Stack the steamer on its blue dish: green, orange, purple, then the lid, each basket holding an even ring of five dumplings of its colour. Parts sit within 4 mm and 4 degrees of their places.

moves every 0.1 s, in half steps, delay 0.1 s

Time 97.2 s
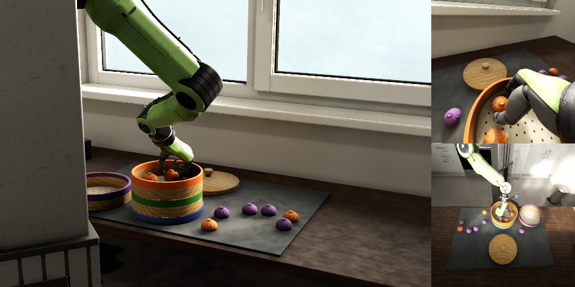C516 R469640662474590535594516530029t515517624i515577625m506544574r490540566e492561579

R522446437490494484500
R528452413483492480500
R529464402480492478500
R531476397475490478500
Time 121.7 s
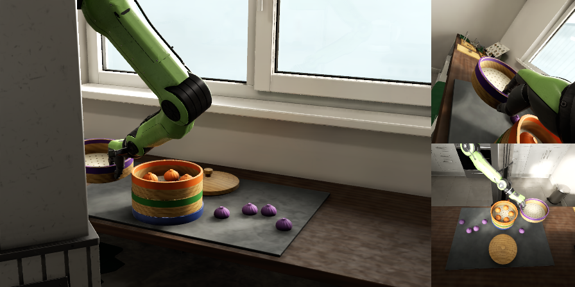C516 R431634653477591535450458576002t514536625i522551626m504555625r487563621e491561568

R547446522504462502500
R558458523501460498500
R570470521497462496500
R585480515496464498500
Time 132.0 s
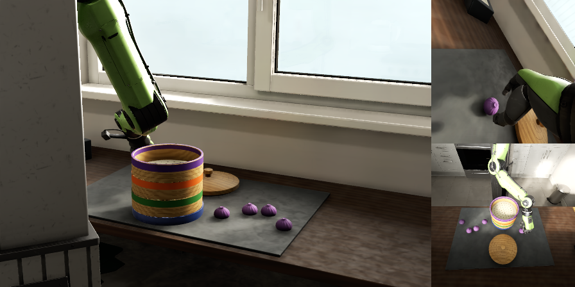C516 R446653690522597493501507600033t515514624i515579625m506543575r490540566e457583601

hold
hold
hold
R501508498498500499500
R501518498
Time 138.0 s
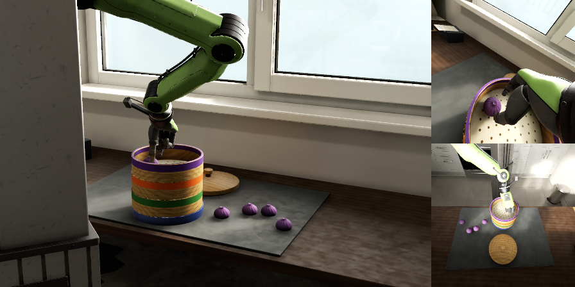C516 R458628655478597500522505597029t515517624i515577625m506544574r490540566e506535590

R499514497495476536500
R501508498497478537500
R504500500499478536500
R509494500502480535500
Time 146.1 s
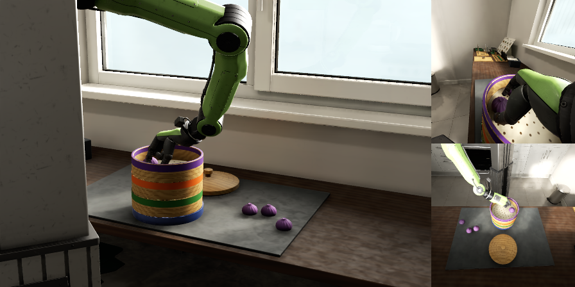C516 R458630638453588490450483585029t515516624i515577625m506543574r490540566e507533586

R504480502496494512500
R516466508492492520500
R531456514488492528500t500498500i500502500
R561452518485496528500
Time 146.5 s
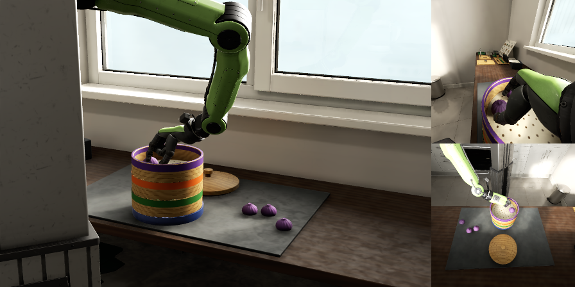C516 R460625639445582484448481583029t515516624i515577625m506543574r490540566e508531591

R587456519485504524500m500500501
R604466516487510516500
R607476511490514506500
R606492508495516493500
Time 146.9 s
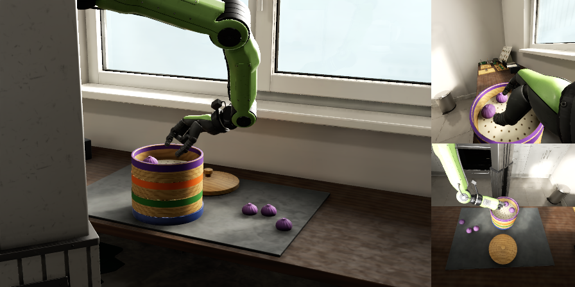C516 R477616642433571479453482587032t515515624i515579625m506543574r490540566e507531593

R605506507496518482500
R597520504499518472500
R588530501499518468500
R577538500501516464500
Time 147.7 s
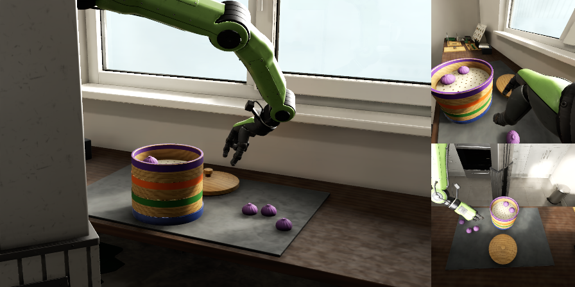C516 R513627644461592492472497596032t515515624i515579625m506543575r490540566e507532591

R551548497505516464500
R548548498505516464500
R544548498502516465500
R540546501502518465500
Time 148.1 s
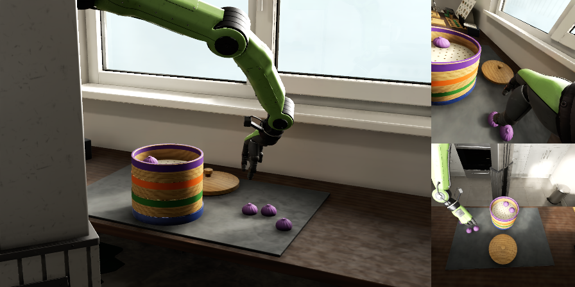C516 R524636644482598498481499598032t515515624i515579625m506543575r490540566e507535588

R540546501502518465500
R538544502501516464500
R533542501500516466500
R524538501498514470500
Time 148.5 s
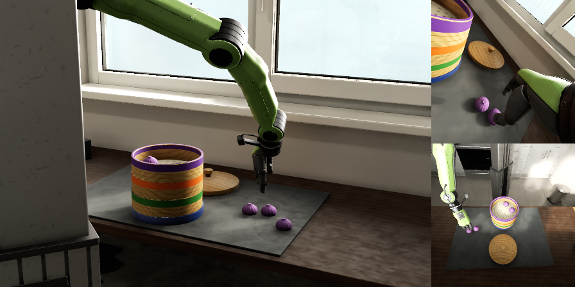C516 R534647644509600500495501600032t515515624i515579625m506543575r490540566e504543584

R516532499496512473500
R509524500497510480500
R504518500497506485500
R502512501498504490500
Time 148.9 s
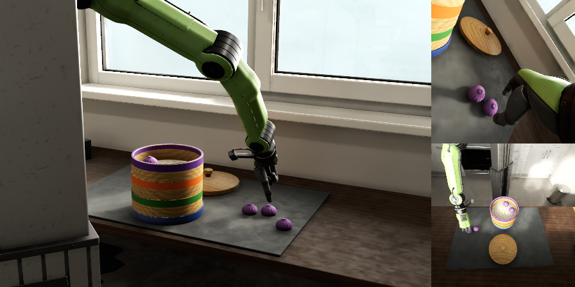C516 R538653643526597496504503600032t515515624i515579625m506543575r490540566e501549583

R500506500
hold
R498500499
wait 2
R500500500
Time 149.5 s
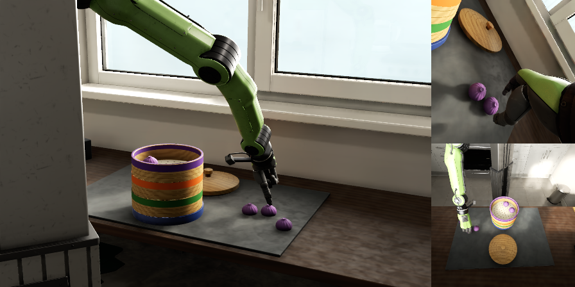C516 R538654643529596495505503600032t515515624i515579625m506543575r490540566e500550583

hold
R500504500
R500512500501500498500
R500522500502500496500
R500530500504500497500
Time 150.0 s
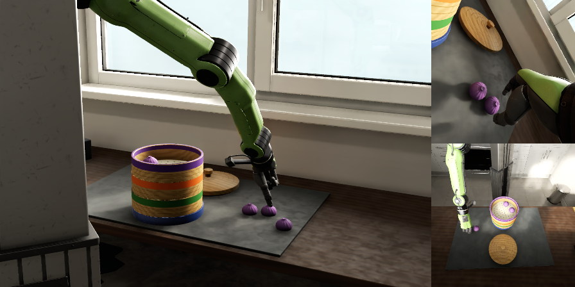C516 R538656644530595496505503600032t515515624i515579625m506543575r490540566e498553583

R499530497504500497500
R498524499503500499500
R499516502503500499500t500509500i500492500
R500510500t500503500i500498500
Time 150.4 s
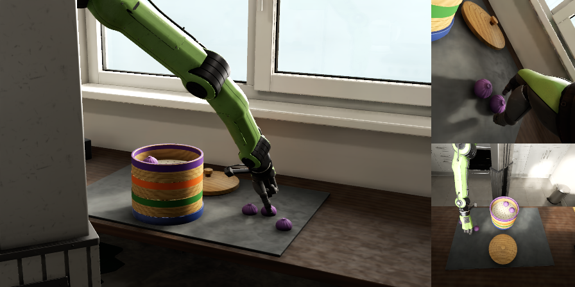C516 R538661643531595498505500600030t515516624i515577625m506543575r490540566e493559585

Rt501507499i501494499m500500497r500500498
Rt500504500i500495500m499500500r500500501
Ri500496500r500500501
Rt500501500i500499500m500500501r500500501
Rt501504499i501496499m501500498r500500498
R501490503498502499500m501500497r500500497
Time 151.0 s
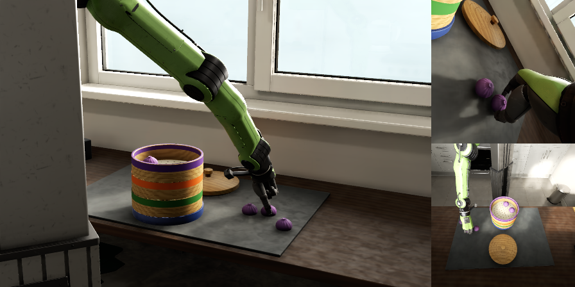C516 R538662643531595499505500600022t515521625i515573625m506543574r490540566e493560585

R503474504496502500500t500506499i500494499m500500497r500500497
R494452515493506496500m500500497r500500497
R475434530490512493500m500500497r500500497
R450424544493516487500m500500497r500500497
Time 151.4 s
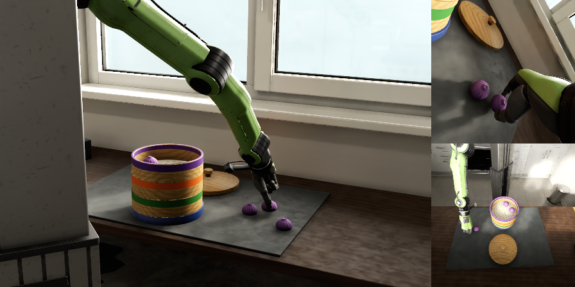C516 R537655645532594494508503600021t515522624i515572625m506543570r490540562e500550584

R431428545497516485500r500501498
R420432541499514484500m500501498
R416432535502514483500
R416428526505516482500
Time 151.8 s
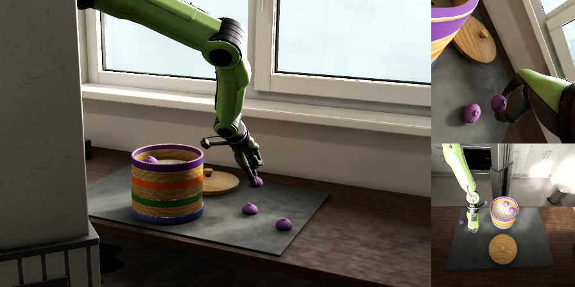C516 R524640654541590488519504598021t515522624i515571625m506544567r490541560e506537590

R419426521507516481500
R419424516509516482500
R420424510510514485500
R418428502509512491500
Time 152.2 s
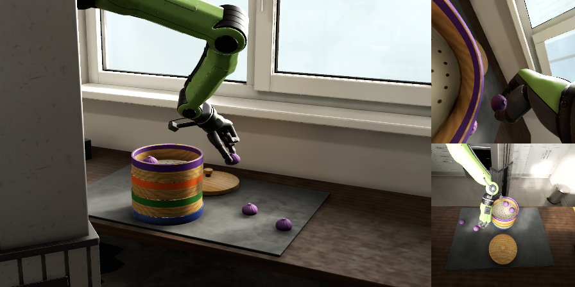C516 R509627658550586488529496596020t515523624i515571625m507544567r490541560e506534594

R412436492510508498500
R406454480507506508500
R406474469507506517500
R424508465503506524500
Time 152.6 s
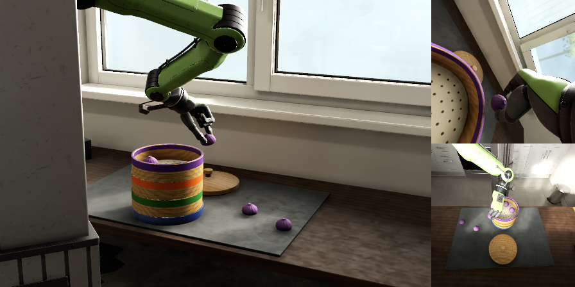C516 R489613656549587491536489593020t515523624i515571625m507544566r490541560e505536595

R458544473499506524500
R484566483495504522500
R497566492495502518500
R502552496498500512500
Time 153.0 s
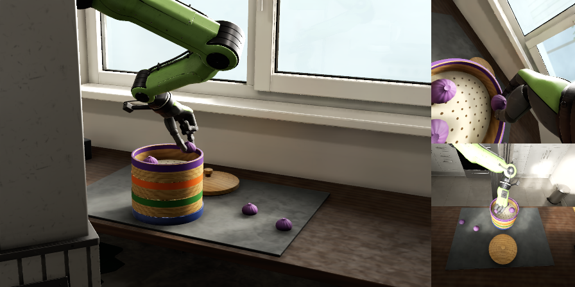C516 R480620651536593489540495591020t515523624i515571625m507544566r490541560e503544588

R500538500498502508500
R500524500499502506500
R500514500
R501508498t500502500i500498500
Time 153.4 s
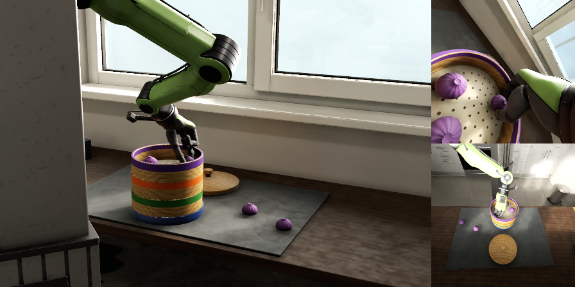C516 R480629651529595487541500591020t515523624i515571625m507544566r490541560e500549584

Rt500499500i500501500
R500500500t500498500i500502500
Rt500497500i500503500
Rt500496500i500504500
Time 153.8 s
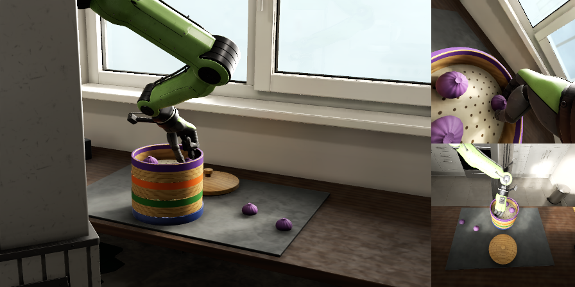C516 R480630651528595487541500591022t515522624i515572625m507544566r490541560e500550584

Rt500496500m500500502r500500501
Rm500499504r500499504
Rt500498500i500501500m500500505r500499505
Ri500501500m500500505r500499504
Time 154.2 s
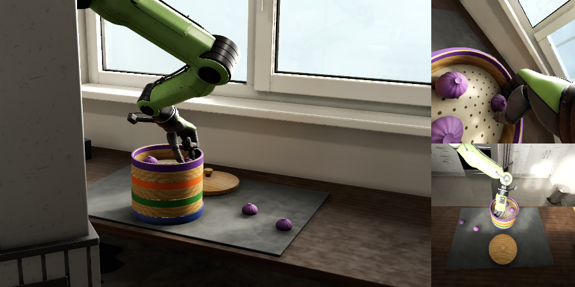C516 R480630651528595487541500591028t515518624i515576625m507544569r490541562e500550584

Rr500500503
Rm500500502
hold
Rm500500501
R500490500501500498500
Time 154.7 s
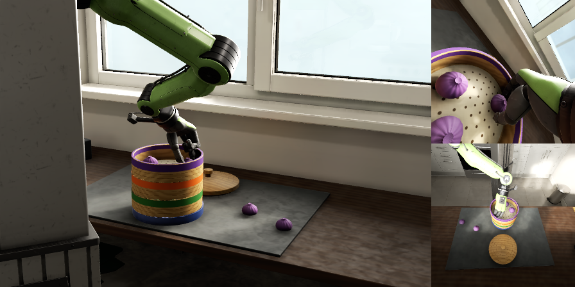C516 R480630651528595487541500591029t514517624i515577625m507544574r490540566e500550584

R499474497502500496500
R504452484503502490500t500497500i500502500
R509436462501506485500
R525438439499512479500
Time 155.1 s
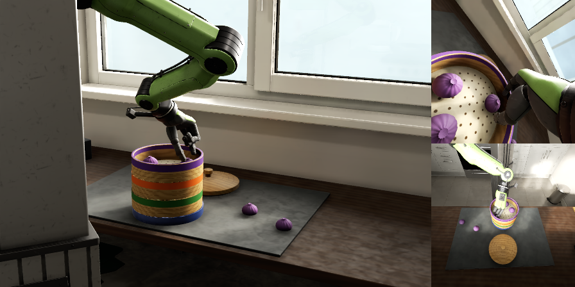C516 R482621648534593488543496590031t514515624i515578625m506544574r490540566e504541588

R545460427499518477500
R567492431497522480500
R583524449500522487500t501500500
R593548465503522495500
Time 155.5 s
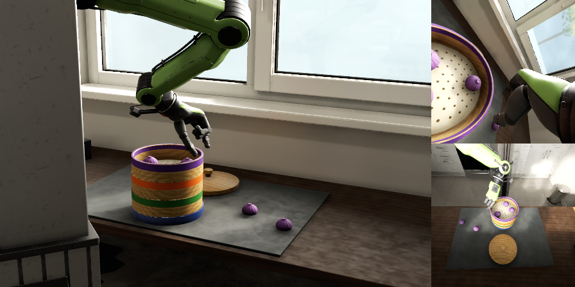C516 R495618634543588482554490584032t515514624i515579625m506544574r490540566e508529592

R594560475504520502500
R593564477503518506500
R591564478503514511500
R591562478506514514500
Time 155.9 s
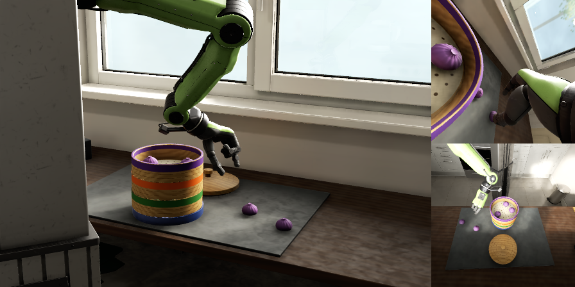C516 R514631629538590479564491576032t515514624i515579625m506544574r490540566e509530587

R593560477506514514500
R594558475508514515500
R595556473509512518500
R588548474510512516500
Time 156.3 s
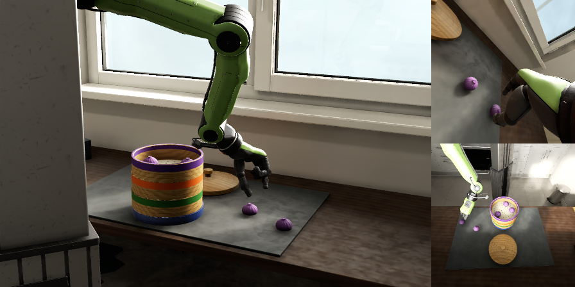C516 R530642625526594480572494569032t515514624i515579625m506544574r490540566e508533582

R578542475510510516500
R559536481510508515500
R539528486509504514500
R519520494506502510500
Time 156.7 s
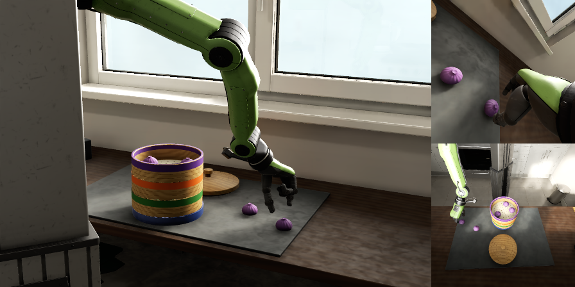C516 R545652619513598486577499564032t515514624i515579625m506544574r490540566e504542576

R508512497503500506500
R502506501
hold
hold
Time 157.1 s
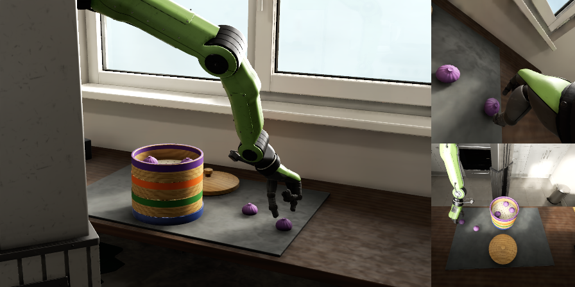C516 R546654619510599488577500564032t515514624i515579625m506544574r490540566e503544575

hold
R499508502
R500518500
R500528500
R500532500
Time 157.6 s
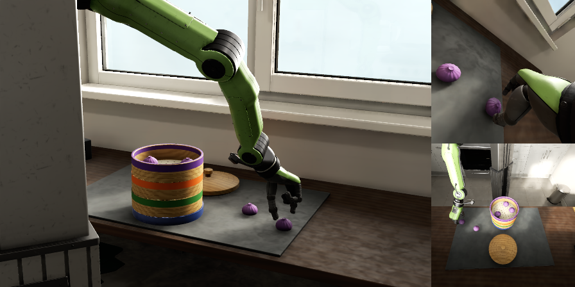C516 R546657619510599488577500564032t515514624i515579625m506544574r490540566e501548575

R499528502
R500520500t500504500i500496500
R500510500t500512500i500489500
R500506500t500505500i500496500m500500499r500500499
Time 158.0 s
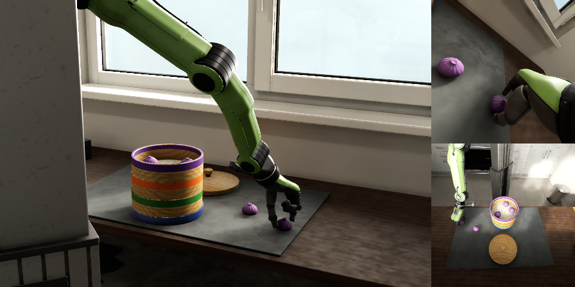C516 R546662619510599488577500564026t515518624i515574625m506544574r490540566e497554575

Rt500501500i500499500m499500500r500500501
Rt500501500i500498500r501500500
Rt501505499i501494499m500500498r500500498
Rm500500497r500500497
R500496500t500505499i500494499m500500497r500500497
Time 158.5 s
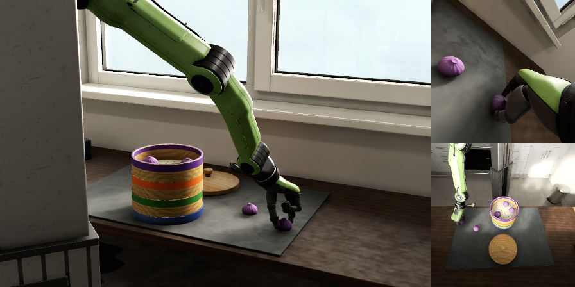C516 R546662619510599488577500564022t515521624i515571625m506544572r490540564e497554576

R499480502499502497500m500500497r500500497
R496460507498502495500m500500497r500500497
R475438521498504490500m500500497
R448426529498504486500t500505500m500500497r500501498
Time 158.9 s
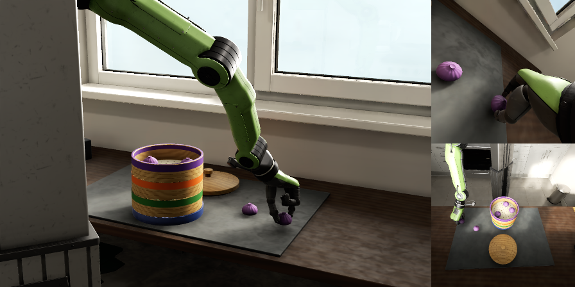C516 R546656620513598487577498563021t515521624i515571625m506544569r490540561e500550575

R422424536499504484500
R410430534501502485500
R405432531504500484500
R406432528504500484500t500506499i501495500
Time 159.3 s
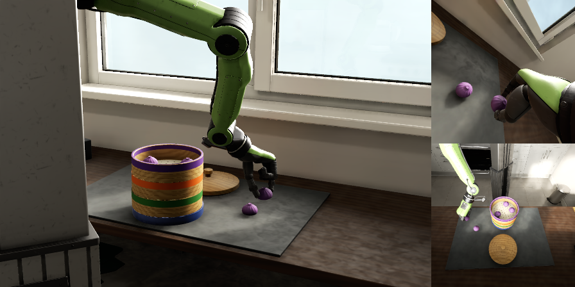C516 R531641628523596487578490562021t515522624i515570625m506544566r490541559e507534581

R410430525505500482500
R410428525507500483500
R410426525507498486500t501506499i501493499
R407428526507498490500
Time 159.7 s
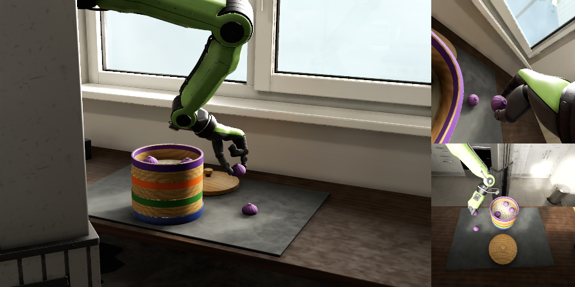C516 R510624634535593492576477561020t515522624i515570626m506544566r490541559e509528590

R405436527506498497500
R402448528506500505500
R399466521505500516500
R397486512503500524500
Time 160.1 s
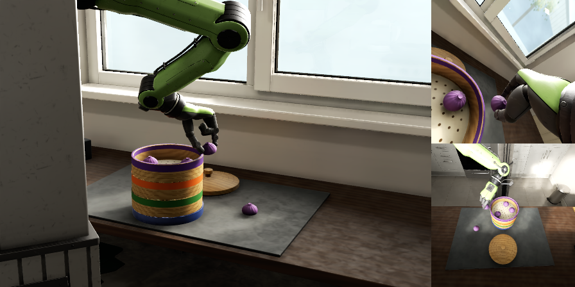C516 R492614639534594495575475561019t515522624i515569626m506544566r490541559e507532591

R411520494497502528500
R431550482491502527500
R459564483491502522500
R481562490492500516500
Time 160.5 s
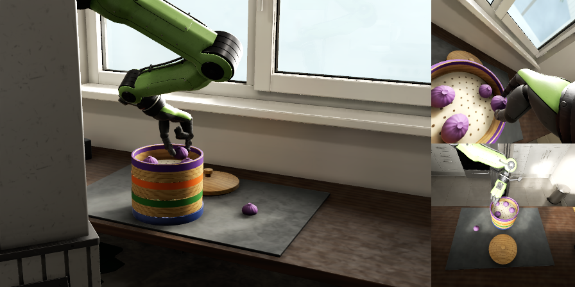C516 R475621637515598491580493560019t515523624i515569626m506544566r490541559e500550579

R493552496494500511500
R498538499496502507500
R500522500
R500512500499500502500t500505499i500496499
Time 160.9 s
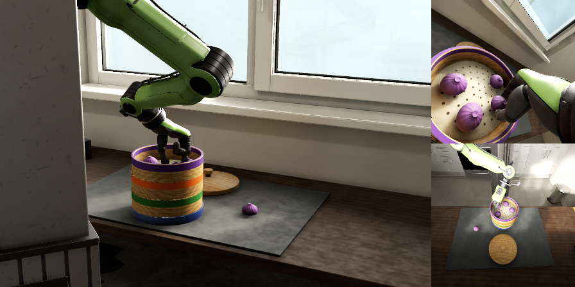C516 R474629636510599488580500560019t515523624i515569626m506544566r490541559e496556575

Rt500502500i500499500
Rt500499500i500501500
Rt500497500i500502500
Rt500496500i500503500
Rt500495500i500504500
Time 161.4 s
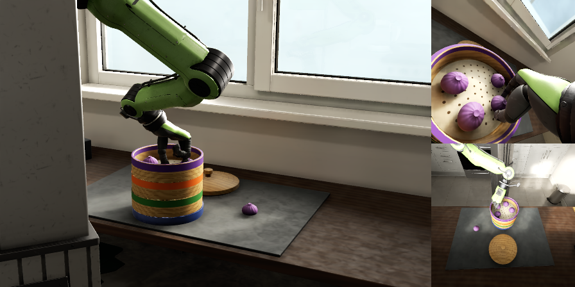C516 R474630636509599488580500560023t515520624i515571626m506544566r490541559e496556575

Ri500506500m500500504r500499503
Rm500500506r500499505
Rm500500506r500499505
Rm500500504
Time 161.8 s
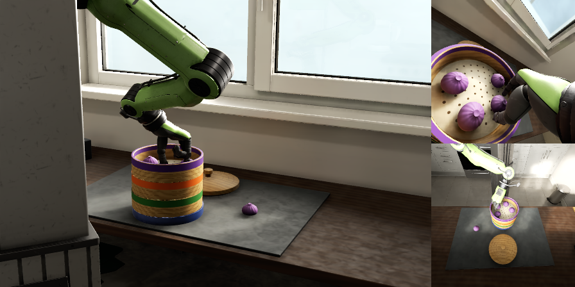C516 R474630636509599488580500560029t515517624i515577626m506544572r490540564e496556575

Rr500500502
hold
Rm500500501
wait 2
R500484500503500499500
R503464499507502495500t500498500i500502500
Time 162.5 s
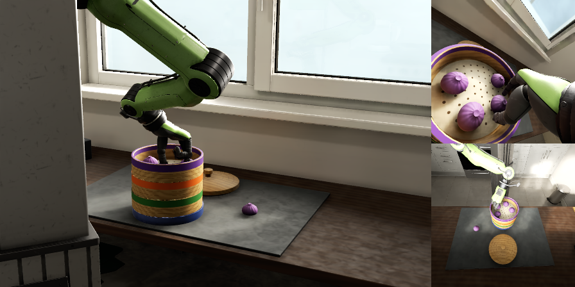C516 R474630636509599488580500560029t515516624i515577626m506543574r490540566e497555575

R516440504513506489500
R533428506519510485500
R554434508522514480500
R571452506521518477500
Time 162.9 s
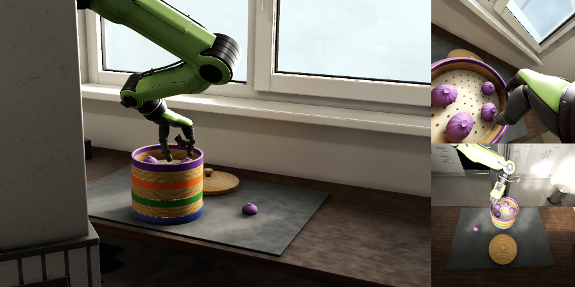C516 R477619637515599496582490556032t515515624i515579626m506543574r490540566e502546581

R589478502518520478500
R598502495518518482500
R596532498517518493500
R588554505519518507500
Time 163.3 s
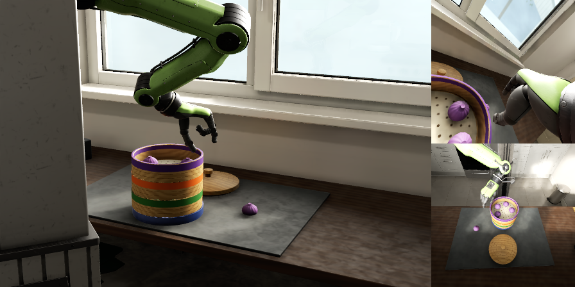C516 R497614638530595508586469541032t515515624i515579626m506543574r490540566e508530591

R576572510519518519500
R567578515518516525500
R559582517516514529500
R555580515517512532500
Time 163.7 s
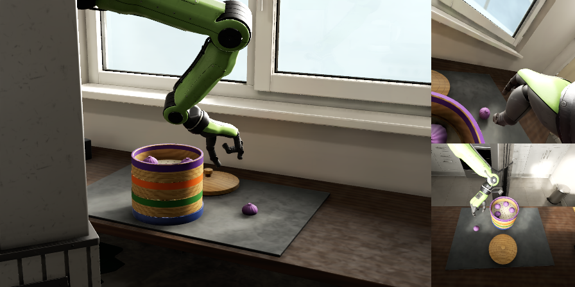C516 R512629641518597517594478527032t515515624i515579626m506543574r490540566e507534585

R552576513517512532500
R548572512518510530500
R538564509516508526500
R529552506513506523500
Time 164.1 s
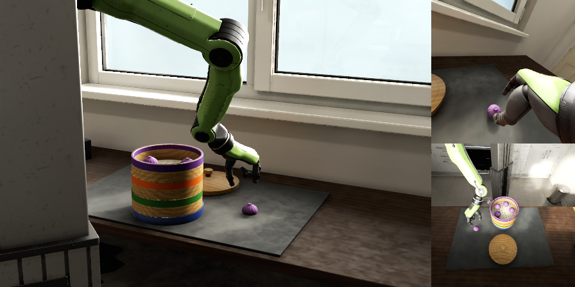C516 R521644644501596527598494518032t515515624i515579626m506543574r490540566e504542581

R517540502511504517500
R509528500507502513500
R504516502503500506500
R501508503503500504500
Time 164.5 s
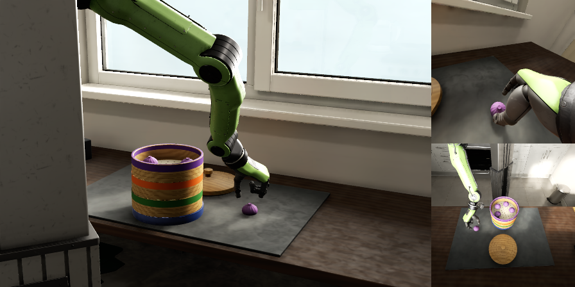C516 R525653644488593534599507515032t515515624i515579626m506543574r490540566e500550579

hold
hold
hold
R500508500
R500518500
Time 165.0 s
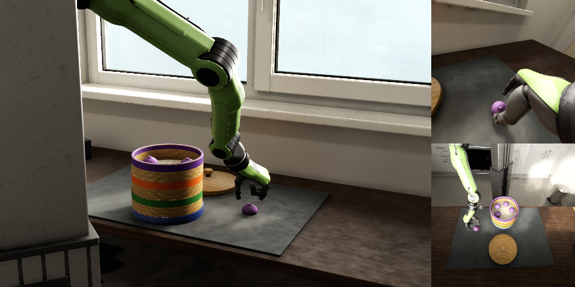C516 R525654645487593535599508515032t515515624i515579626m506543574r490540566e500551579

R498528499
R498530499497500501500
R498526499
R500520500t500505500i500496500
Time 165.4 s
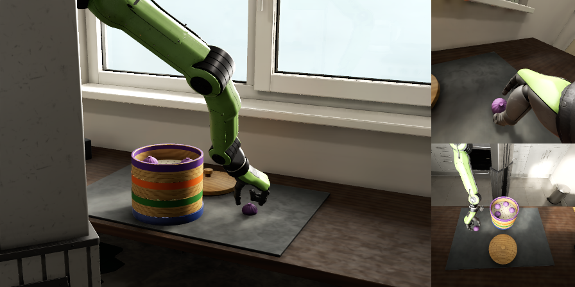C516 R525660645487593534599508515032t515515624i515579626m506543574r490540566e495557579

R500512500t500512500i500488500
R500506500t500505500i500495500m500500499r500500499
Ri500497500m500501500r500500501
Rt500502499i500495499m500500499r499500500
